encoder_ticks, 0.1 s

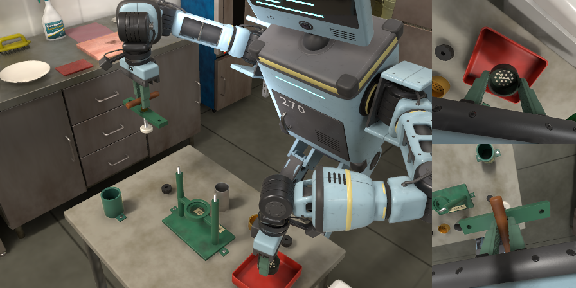R joints 143 42 -92 89 -72 104 -131, 530 -249 296, 0 -1 -100, 0 -100 1, 16. L joints 121 43 -100 97 -89 82 -15, 535 226 70, 0 0 -100, 94 34 0, 50. Torso joints 383. Base. Camera 1035 571 857, -55 -58 -60, -73 69 0
3670,2524,999,3058,1224,3236,556,16,3430,2533,913,3157,1034,2980,1872,50,383,0,0,2048

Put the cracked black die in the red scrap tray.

3671,2524,999,3058,1224,3236,556,1,3428,2540,913,3154,1031,2979,1863,41,383,0,0,2048
